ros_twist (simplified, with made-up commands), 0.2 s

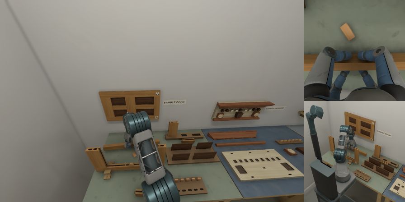R 573 292 36, 0 0 -100, 67 74 0, 27, tips 0 -23 155, 24 0 154, 0 23 156, -24 0 156. Base. Camera 31 159 784, 85 -5 -52, -5 -100 0

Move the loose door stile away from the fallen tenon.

twist: {linear: {x: 0.032, y: 0.000, z: 0.099}, angular: {x: 0.00, y: 0.00, z: 0.00}}
gripper: {position: 0.012}
thumb: {thumb_x: 0.000, thumb_y: 0.000, thumb_z: 0.000}
index: {index_x: 0.000, index_y: 0.000, index_z: 0.000}
middle: {middle_x: 0.000, middle_y: 0.000, middle_z: 0.000}
ring: {ring_x: 0.000, ring_y: 0.000, ring_z: 0.000}
cmd_vel: {linear: {x: 0.000, y: 0.000}, angular: {z: 0.00}}
